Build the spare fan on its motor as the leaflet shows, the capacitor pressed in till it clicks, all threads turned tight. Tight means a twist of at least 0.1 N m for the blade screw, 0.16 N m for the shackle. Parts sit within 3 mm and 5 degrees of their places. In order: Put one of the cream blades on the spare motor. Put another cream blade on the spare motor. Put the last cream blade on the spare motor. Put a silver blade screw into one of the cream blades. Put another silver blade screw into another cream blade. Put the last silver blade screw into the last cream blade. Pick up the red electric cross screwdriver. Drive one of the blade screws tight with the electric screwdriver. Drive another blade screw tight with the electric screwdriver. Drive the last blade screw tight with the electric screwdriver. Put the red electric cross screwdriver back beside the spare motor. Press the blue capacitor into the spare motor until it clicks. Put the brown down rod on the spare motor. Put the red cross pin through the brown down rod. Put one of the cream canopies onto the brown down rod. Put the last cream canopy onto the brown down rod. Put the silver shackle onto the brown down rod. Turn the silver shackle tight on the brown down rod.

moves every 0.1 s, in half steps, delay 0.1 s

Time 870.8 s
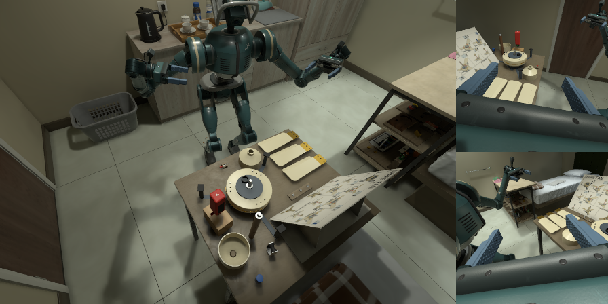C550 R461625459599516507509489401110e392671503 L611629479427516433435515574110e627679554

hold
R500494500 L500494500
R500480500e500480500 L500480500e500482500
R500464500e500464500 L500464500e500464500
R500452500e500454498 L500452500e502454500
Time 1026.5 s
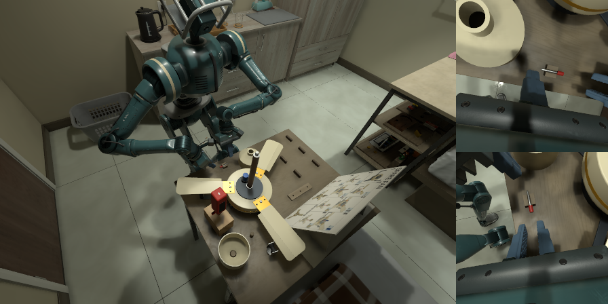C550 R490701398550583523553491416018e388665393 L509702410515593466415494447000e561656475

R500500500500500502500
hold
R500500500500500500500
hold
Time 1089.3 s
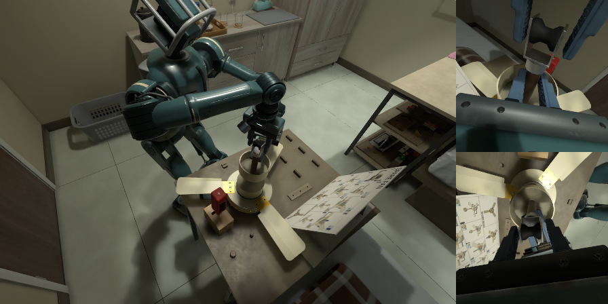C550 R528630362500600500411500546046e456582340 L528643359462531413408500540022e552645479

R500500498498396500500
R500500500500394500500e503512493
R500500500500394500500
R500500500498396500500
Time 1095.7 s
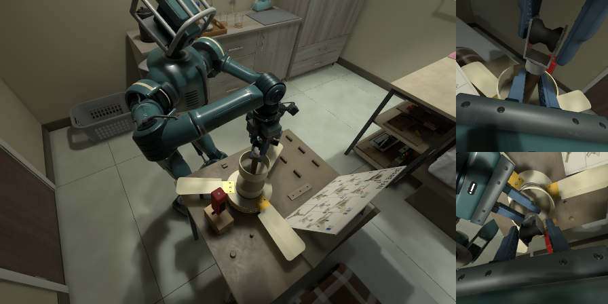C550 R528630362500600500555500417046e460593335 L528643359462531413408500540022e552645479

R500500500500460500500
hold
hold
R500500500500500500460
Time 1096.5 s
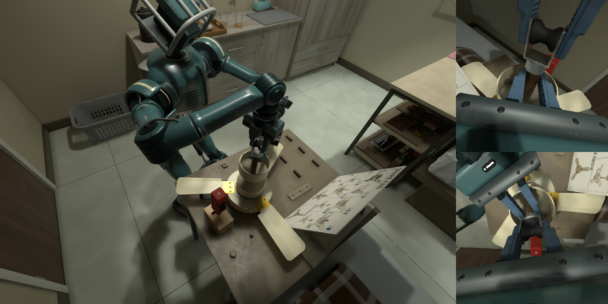C550 R528630362500600500576500435034e460595335 L527643359462531413408500540022e552645479

hold
R500500500500524500500
R500500500500566500500
R500500500502594500500e493484505
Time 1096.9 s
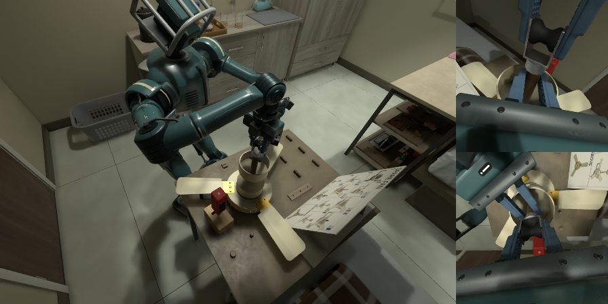C550 R528630362500600500567500426033e460595335 L527643359462531413408500540022e552645479

R500500500502602500500
R500500500502606500500
R500500500502606500500
R500500502502606500500e493482505
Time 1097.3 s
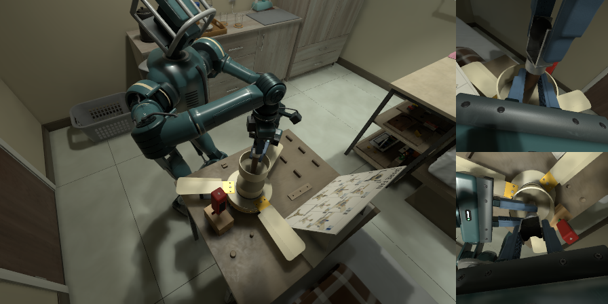C550 R528630362500600500496500400033e459592336 L527643359462531413408500540022e552645479

R500500502502604500500
R500500502502604498500
R500500500502604498500
R500500500502606498500
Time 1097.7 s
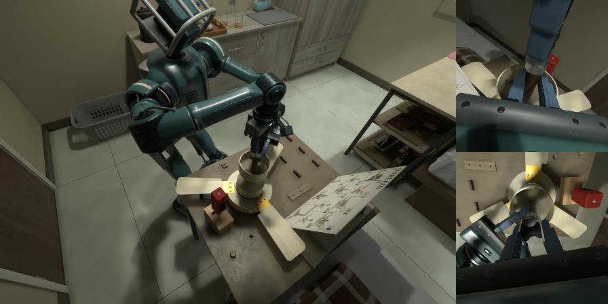C550 R528630362500600500427500432033e458589337 L527643359462531413409500540022e552645479

R502500500502606498500e493480507
R502500500502606498500
R502500500502606498500
R502500500502604498500
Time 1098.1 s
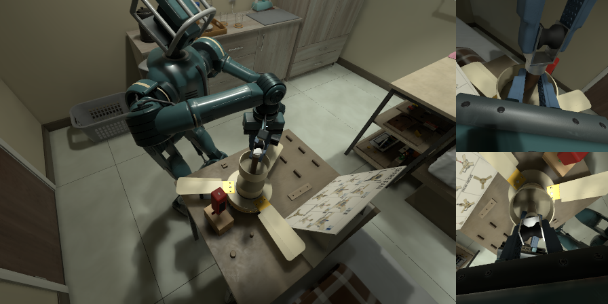C550 R528630362499600500400499504033e457585338 L527643359462531413409500540022e552645479

R502498500502604498500
R500498502500582498500e492482510
R500498502500542498500
hold
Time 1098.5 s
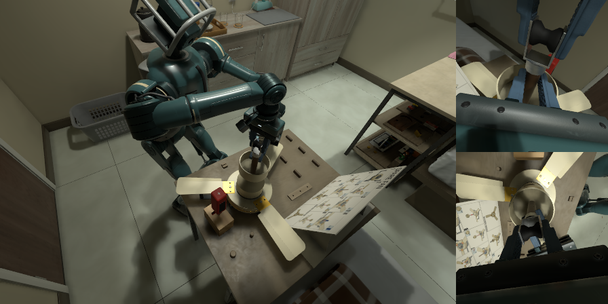C550 R528630362499600500423499564033e456582340 L527643359462531413409500541022e552645479

hold
hold
R500498500
hold
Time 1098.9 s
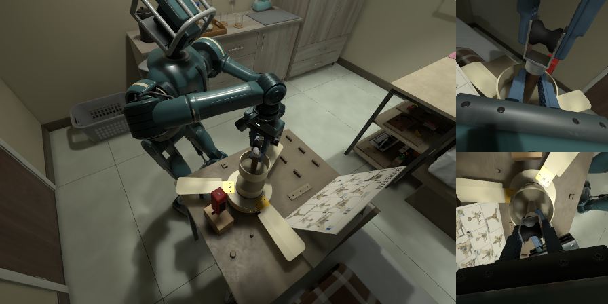C550 R528630362499600500424499565033e456582340 L527643359462531413409500540022e552645480

hold
hold
R500496500500500498513
hold
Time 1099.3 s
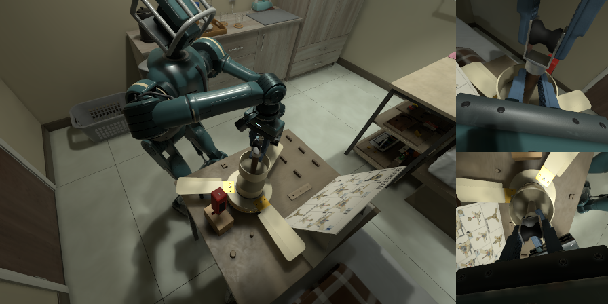C550 R528630362499600500424499565033e456582340 L527643359462531413408500540022e552645479

hold
hold
R500502500500476500500
R500502500498434500500
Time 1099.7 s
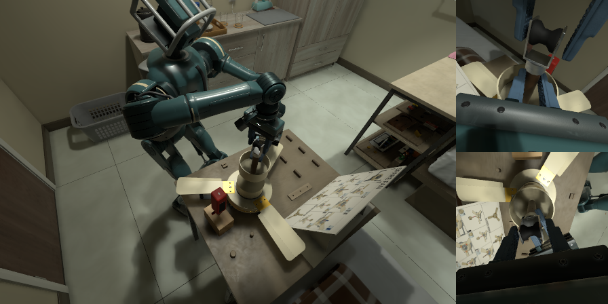C550 R528630362500600500420500560046e456582340 L528643359462531413408500540022e552645479

R500502500498406500500
R500500500498396500500
R500500500498396500500
R500500498500396500500e503514493
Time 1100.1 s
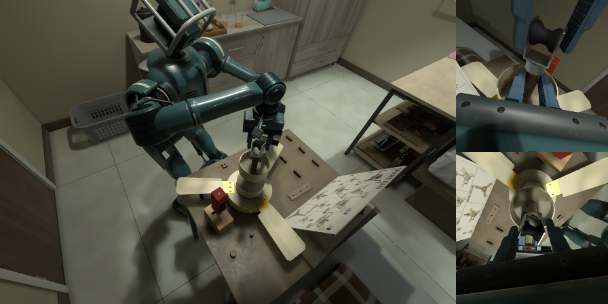C550 R528630362500600500400500500046e457585338 L528643359462531413408500540022e552645479

R500502498500396500500
R500500500498394500500
R500500502498394500500
R500500500498394500500
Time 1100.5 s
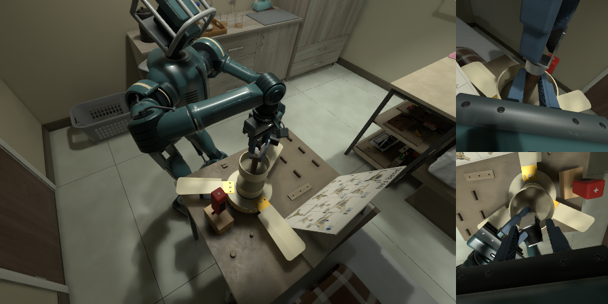C550 R528630362500600500430500429046e458588337 L528643359462531413408500540022e552645479

R498500500498396500500e503510495
R498500500498396500500
R500500500500396500500
R500502500500394500500
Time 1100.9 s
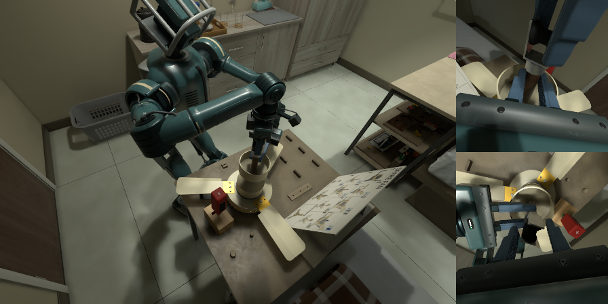C550 R528630362500600500500500400046e459591336 L527643359462531413408500540022e552645479

R500502498498394500500
R500500500498396500500e502508498
R500500500500418500500
R500498500500460500500
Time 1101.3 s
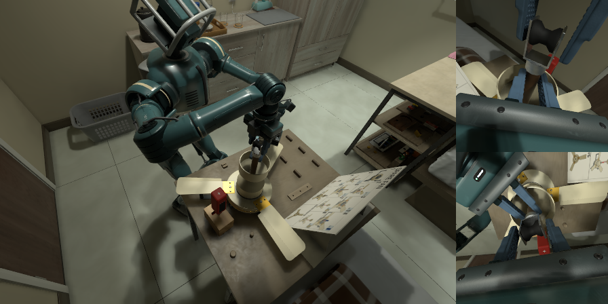C550 R528630362500600500569500428046e460595335 L528643359462531413408500540022e552645479

hold
hold
R500500500500502500460
R500500500500500500460
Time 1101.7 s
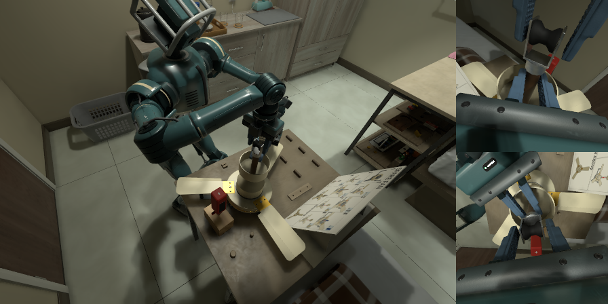C550 R528630362500600500576500435046e460595335 L528643359462531413408500540022e552645479

R500500500500500500460
R500500500500500500462
hold
hold
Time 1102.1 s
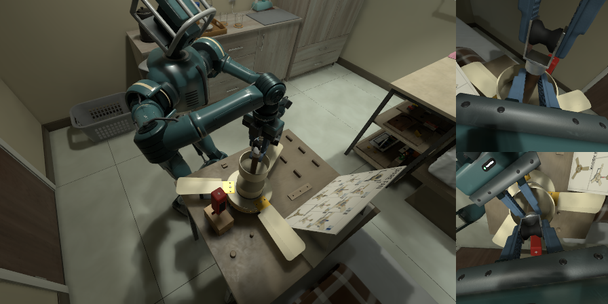C550 R528630362500600500576500435033e460595335 L527643359462531413409500540022e552645479

R500500502500524500500
R500500502500566500500
R500500502502594500500
R500500500502604500500e493484503
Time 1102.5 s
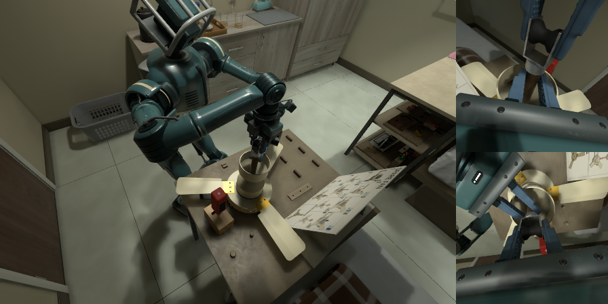C550 R528630362500600500552500415033e460594335 L527643359462530413409500540022e552646480

R500500500502604500500
R500500500502606498500
R500500500502606498500
R502500500502606498500e493484505
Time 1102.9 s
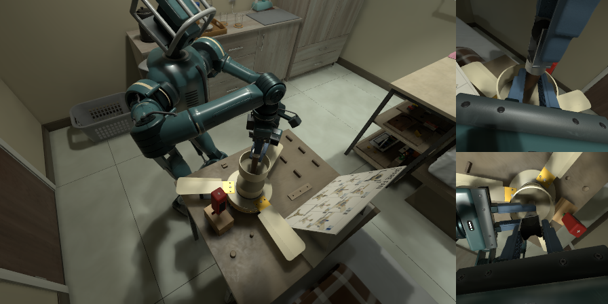C550 R528630362500600500477500403033e459591336 L527643359462531413409500540022e552645479

R502500500502604500500
R502500500500606498500
R500500500500606498500
R500500500500604498500e491482508
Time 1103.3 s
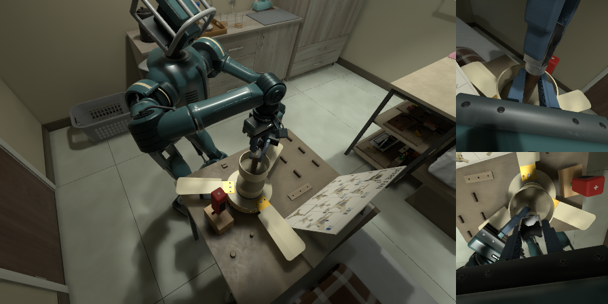C550 R528630362499600500415500448033e458588337 L527643359462531413409500540022e552645479

R502500500502604498500
R502500500500604498500
R502500500500606498500
R500500500500606498500e490478510
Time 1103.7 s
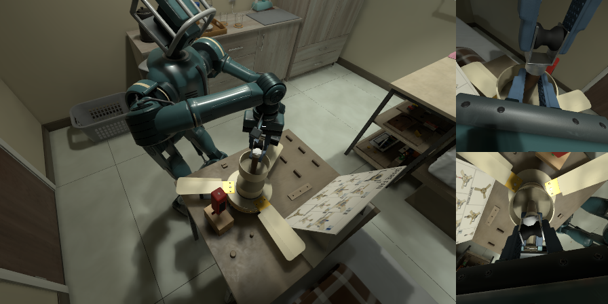C550 R528630362499600500403499523033e457585339 L527643359462531413409500540022e552645479

R500500498500582498500
R500500498500540498500
hold
hold
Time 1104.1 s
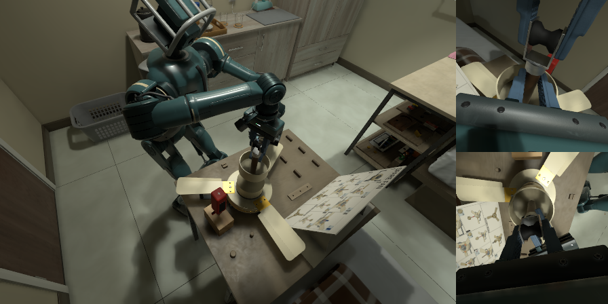C550 R528630362500600501424499565033e456582340 L527643359462531413409500541022e552645479

R500500500
R500500500498500498513
hold
hold
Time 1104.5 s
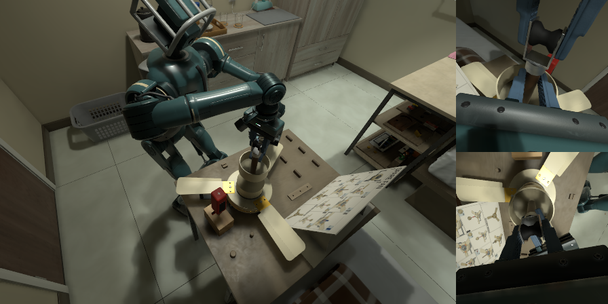C550 R528630362500600500424500565039e456582340 L527643359462531413409500540022e552645479

hold
R500500500500476500500
R500500500500436500500
R500500500498406500500
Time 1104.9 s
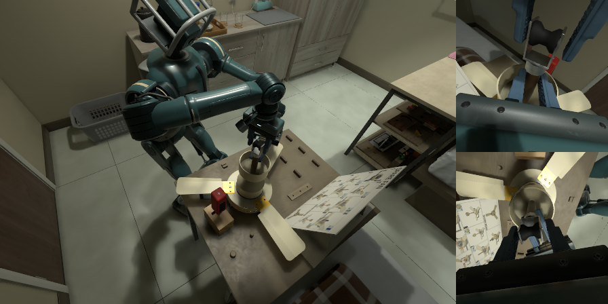C550 R528630362500600500411500546046e456583339 L528643359462531413408500540022e552645479

R500500500498396500500
R500500500498396500500
R500500498500396500500e503512493
R500500498498396500500
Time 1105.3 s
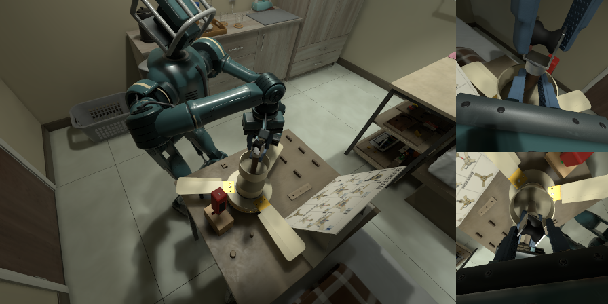C550 R528630362500600500404500471046e457587337 L528643359462531413408500540022e552645479

R500500500498394500500
R500502502498394500500
R500500500498396500500
R500500500498396500500
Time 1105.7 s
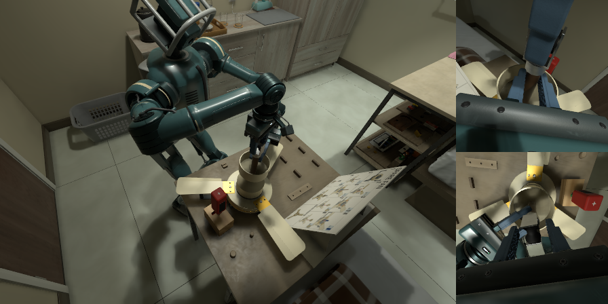C550 R528630362500600500445500417046e458589336 L528643359462531413408500540022e552645479

R500500500498394500500e504510497
R500502500500394500500
R500500500500396500500
R500500498498396500500
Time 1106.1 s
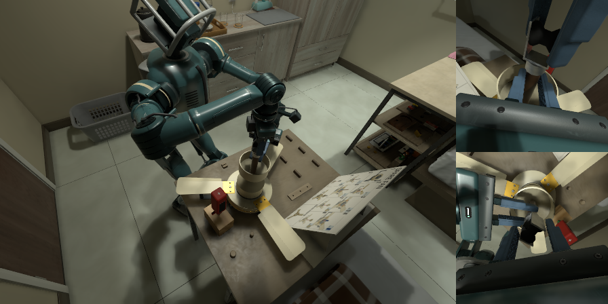C550 R528630362500600500520500402046e459592335 L528643359462531413408500540022e552645479

R500500500498394500500
R498500500498418500500
R500500500500460500500
hold
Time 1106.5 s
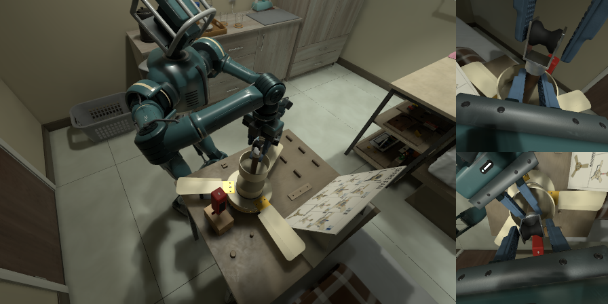C550 R528630362500600500576500434046e460596334 L528643359462531413408500540022e552645479

hold
R500500500500500500460
R500500500500500500460
R500500500500502500460
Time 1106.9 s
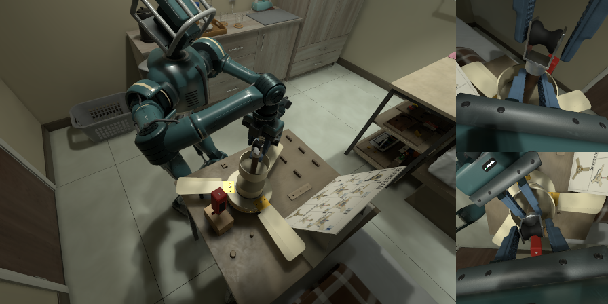C550 R528630362500600500577500436036e461596334 L528643359462531413408500540022e552645479

R500500500500502500464e498492502
hold
hold
R500500500500522500500
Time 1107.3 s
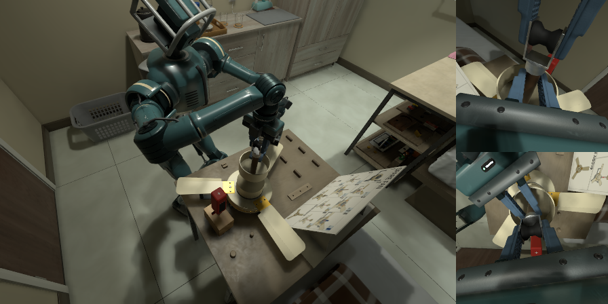C550 R528630362500600500576500435033e460595335 L527643359462531413408500540022e552645479

R500500500500564500500
R500500500500594500500
R500500500502604500500
R500500500502606500500e493482505
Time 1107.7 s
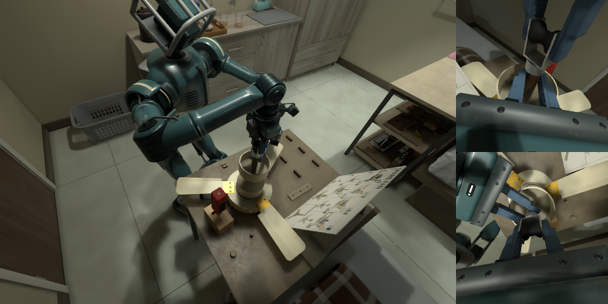C550 R528630362500600500535500406033e460594335 L528643359462531413408500540022e552645479

R500500500502604500500
R500500502500606500500
R500500502502606500500
R500500500502606500500
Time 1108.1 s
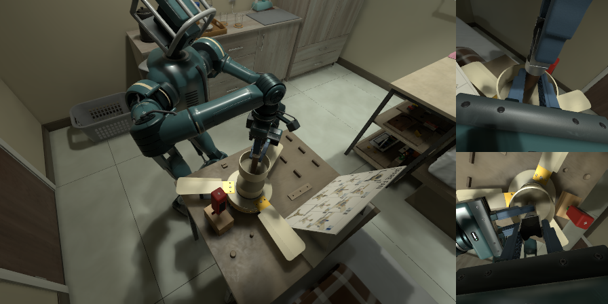C550 R528630362500600500458500409033e459591336 L527643359462531413408500540022e552645479

R500498500502604498500e491482506
R500498500502606498500
R500498500502606500500
R502498500502604500500
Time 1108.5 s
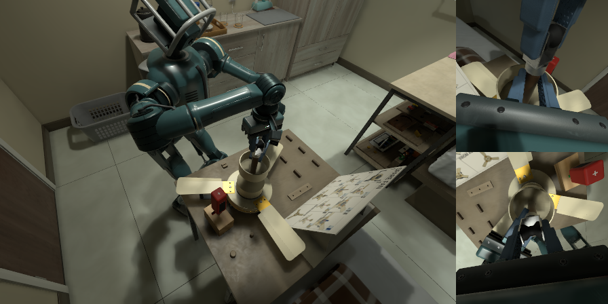C550 R528630362500600500403500475033e457587337 L527643359462531413409500540022e552645479

R502498500500604498500e494478509
R500498500500606498500
R500498500502606498500
R500498500502582498500
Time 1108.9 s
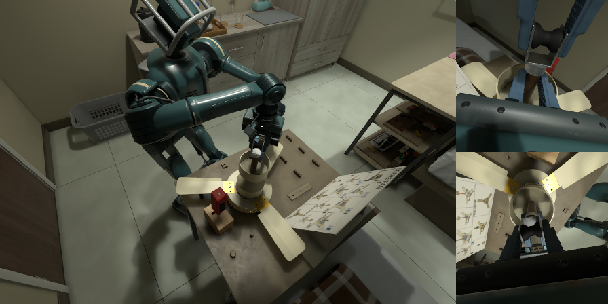C550 R528630362499600500409499542033e457584339 L527643359462531413409500541022e552645479

R500498500500540498500
hold
hold
R500498500500500498513
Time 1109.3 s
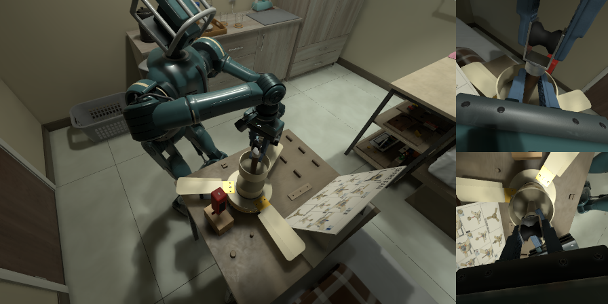C550 R528631362499600500424499565033e456582340 L527643359462531413409501541022e552645479

hold
hold
hold
R500500500500494500500
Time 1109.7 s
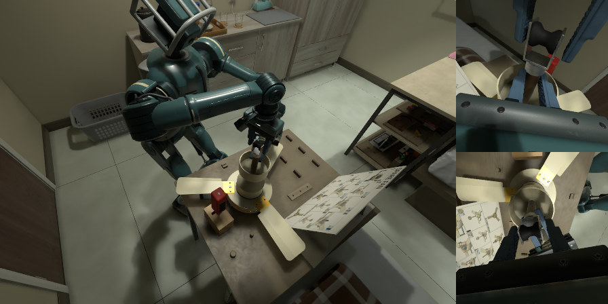C550 R528630362500600500424500565046e456582340 L528643359462531413408500540022e552645479

R500500500498456500500
R500502500498418500500
R500502500498400500500e505514493
R500500498498396500500
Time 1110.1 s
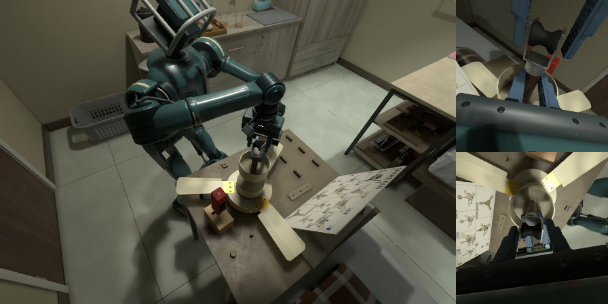C550 R528630362500600500402500520046e457585338 L528643359462531413408500540022e552645479

R500500500498394500500
R500500500500394500500
R500500500498394500500
R500500500498396500500e506510497
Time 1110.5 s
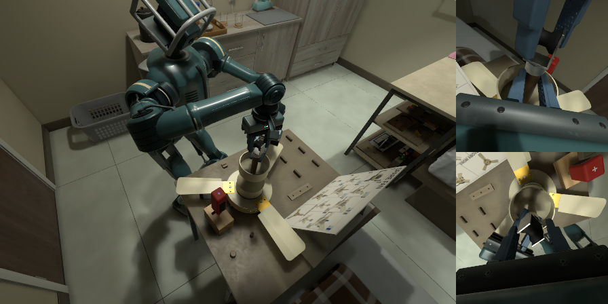C550 R528630362500600500417500444046e458589336 L528643359462531413408500540022e552645479

R500500500498396500500
R500500500498394500500
R500500500498394500500
R500500500498394500500
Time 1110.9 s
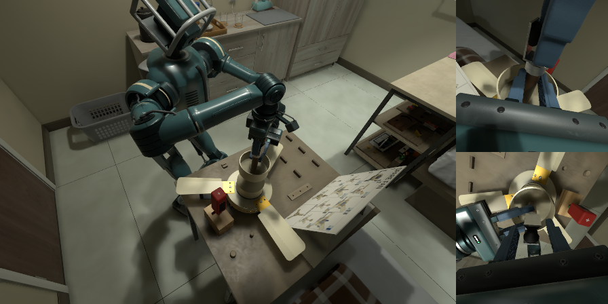C550 R528630362500600500481500402046e459592336 L528643359462531413408500540022e552645479

R500500500500396500500e504510497
R500502498498396500500
R500500498498396500500
R500500500498402500500
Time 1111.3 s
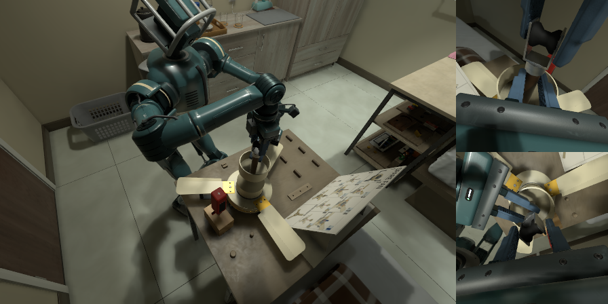C550 R528630362501600500547500412046e460594335 L528643359462531413408500540022e552645479

R500500500500438500500
R500500500500476500500
hold
R500500502500500500460
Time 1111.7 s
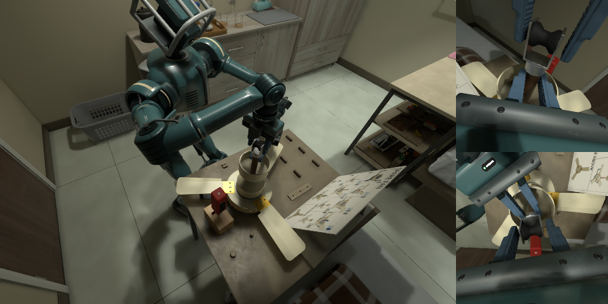C550 R528630362500600500577500436046e460596334 L528643359462531413408500540022e552645479

R500500502500502500460
R500500500500502500460
hold
R500500500500508500500
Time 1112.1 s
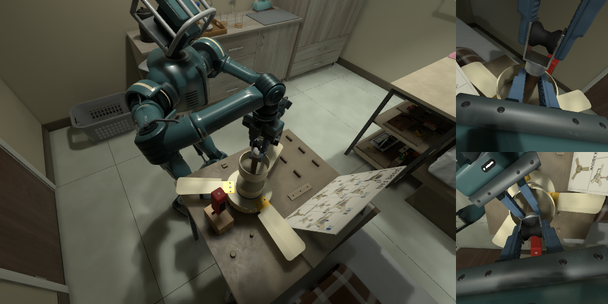C550 R528630362500600500576500435034e461596334 L527643359462531413409500540022e552645479

R498500500500546500500
R500500500500586500500e493484503
R500500500502604500500
R500500500502606500500
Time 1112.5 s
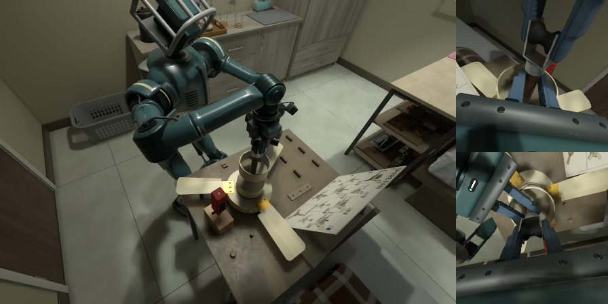C550 R528630362500600500542500409033e460594335 L527643359462531413409500540022e552645479

R500500500502588500500
R500500500502568500500
R500500500500560500500
R500500500500558500500e495486505
